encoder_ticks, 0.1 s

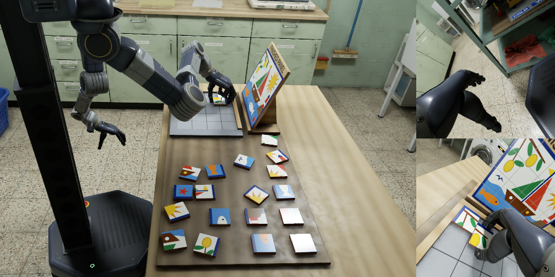R joints 11 50 -77 82 11 -89 81, 532 -18 863, 2 0 -100, 95 -31 2, 54, tips 15 12 125, 24 80 125, 7 80 126, -10 42 56, -22 41 51. L joints 73 -15 31 50 52 -61 -139, 104 290 506, 0 0 -100, -100 0 0, 96, tips 15 12 123, 21 -106 124, 4 -106 125, -13 -107 122, -28 -104 102. Torso joints 604. Base. Camera 14 -1111 1541, 32 74 -59, 93 -36 5
2171,2621,1175,2983,2175,1031,2972,54,15,12,125,24,80,125,7,80,126,-10,42,56,-22,41,51,2873,1881,2400,2615,2639,1359,463,96,15,12,123,21,-106,124,4,-106,125,-13,-107,122,-28,-104,102,604,0,0,2048

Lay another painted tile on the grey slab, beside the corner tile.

2176,2613,1148,3005,2123,1023,2998,60,15,8,125,24,84,125,7,83,126,-10,41,56,-21,41,52,2873,1881,2400,2615,2639,1359,462,96,15,12,123,21,-106,124,4,-106,125,-13,-107,122,-28,-104,102,604,0,0,2048
